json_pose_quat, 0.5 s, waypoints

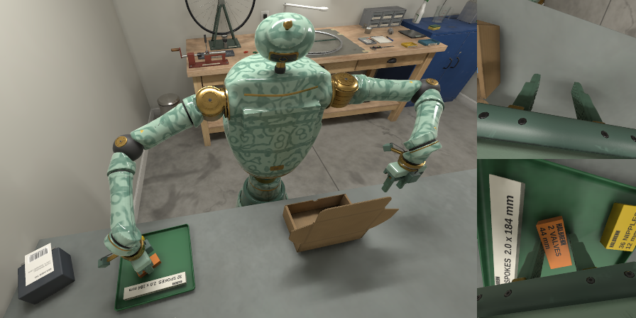R 422 -533 24, -1 -1 -100, -85 -52 1, 40. L 341 386 142, 1 4 -100, -6 100 4, 51. Base. Camera 751 -244 824, -69 9 -72, 16 99 -3
{"right": {"position": [0.422, -0.533, 0.024], "rotation": [0.007, 0.873, -0.488, -0.002], "gripper": 0.040}, "left": {"position": [0.341, 0.386, 0.142], "rotation": [0.005, -0.028, 0.999, 0.018], "gripper": 0.051}, "base": [0.000, 0.000, 0.000]}

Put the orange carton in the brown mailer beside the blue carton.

{"right": {"position": [0.422, -0.520, 0.059], "rotation": [0.005, 0.858, -0.513, -0.002], "gripper": 0.030}}
